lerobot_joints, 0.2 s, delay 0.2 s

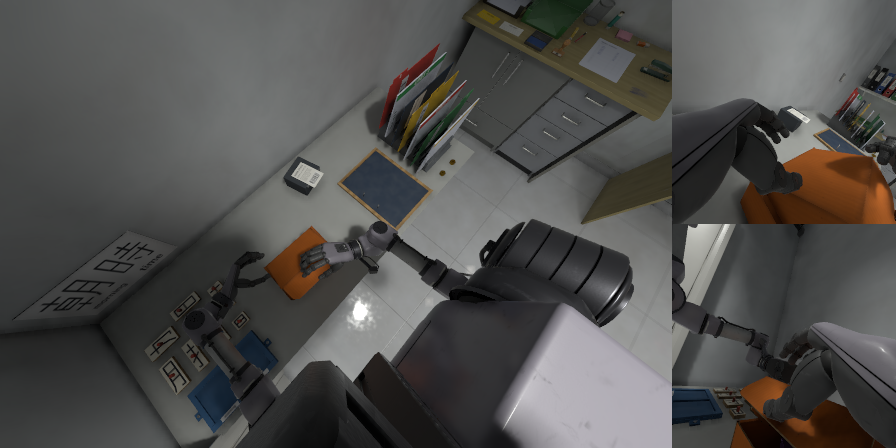R joints -24 8 105 111 -64 -82, 296 -43 183, 18 87 -45, 48 32 82, 65, tips 16 8 124, 24 87 125, 5 87 125, -14 87 121, -37 88 109. L joints 6 3 86 75 -75 -15, 440 54 155, -33 -83 -45, -90 42 -11, 54, tips 15 -12 124, 24 -81 125, 5 -81 125, -14 -82 122, -35 -81 110. Torso joints 616. Base. Camera 196 -38 901, 22 -23 -95, -73 -69 0
{"right_j1.pos": -23.6, "right_j2.pos": 8.4, "right_j3.pos": 105.4, "right_j4.pos": 110.6, "right_j5.pos": -63.6, "right_j6.pos": -81.9, "right_grip.pos": 68, "right_thumb_x.pos": 15.7, "right_thumb_y.pos": 7.6, "right_thumb_z.pos": 124.2, "right_index_x.pos": 24.2, "right_index_y.pos": 87.4, "right_index_z.pos": 125.2, "right_middle_x.pos": 5.0, "right_middle_y.pos": 87.5, "right_middle_z.pos": 125.2, "right_ring_x.pos": -14.4, "right_ring_y.pos": 87.1, "right_ring_z.pos": 121.4, "right_little_x.pos": -36.6, "right_little_y.pos": 87.8, "right_little_z.pos": 109.5, "left_j1.pos": 5.5, "left_j2.pos": 3.2, "left_j3.pos": 85.9, "left_j4.pos": 75.2, "left_j5.pos": -74.6, "left_j6.pos": -15.4, "left_grip.pos": 56, "left_thumb_x.pos": 14.5, "left_thumb_y.pos": -12.1, "left_thumb_z.pos": 124.4, "left_index_x.pos": 23.6, "left_index_y.pos": -80.7, "left_index_z.pos": 125.4, "left_middle_x.pos": 5.0, "left_middle_y.pos": -81.2, "left_middle_z.pos": 125.2, "left_ring_x.pos": -13.9, "left_ring_y.pos": -81.8, "left_ring_z.pos": 121.9, "left_little_x.pos": -35.3, "left_little_y.pos": -81.4, "left_little_z.pos": 109.5, "t1.pos": 616.4, "forward.pos": 0.0, "left.pos": 0.0, "turn_left.pos": 0.0}

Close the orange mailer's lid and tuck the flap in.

{"right_j1.pos": -23.5, "right_j2.pos": 8.1, "right_j3.pos": 104.4, "right_j4.pos": 111.0, "right_j5.pos": -63.8, "right_j6.pos": -84.5, "right_grip.pos": 70, "right_thumb_x.pos": 14.4, "right_thumb_y.pos": 4.6, "right_thumb_z.pos": 124.2, "right_index_x.pos": 24.4, "right_index_y.pos": 87.8, "right_index_z.pos": 125.1, "right_middle_x.pos": 5.0, "right_middle_y.pos": 87.6, "right_middle_z.pos": 125.3, "right_ring_x.pos": -14.7, "right_ring_y.pos": 87.3, "right_ring_z.pos": 121.4, "right_little_x.pos": -36.2, "right_little_y.pos": 87.9, "right_little_z.pos": 109.7, "left_j1.pos": 11.8, "left_j2.pos": -4.2, "left_j3.pos": 75.9, "left_j4.pos": 62.5, "left_j5.pos": -78.1, "left_j6.pos": -2.2, "left_grip.pos": 56, "left_thumb_x.pos": 14.6, "left_thumb_y.pos": -12.0, "left_thumb_z.pos": 124.4, "left_index_x.pos": 23.4, "left_index_y.pos": -80.1, "left_index_z.pos": 125.5, "left_middle_x.pos": 5.0, "left_middle_y.pos": -80.5, "left_middle_z.pos": 124.5, "left_ring_x.pos": -13.5, "left_ring_y.pos": -82.0, "left_ring_z.pos": 121.9, "left_little_x.pos": -35.5, "left_little_y.pos": -81.5, "left_little_z.pos": 109.5, "t1.pos": 616.3, "forward.pos": -0.1, "left.pos": -0.1, "turn_left.pos": 0.0}
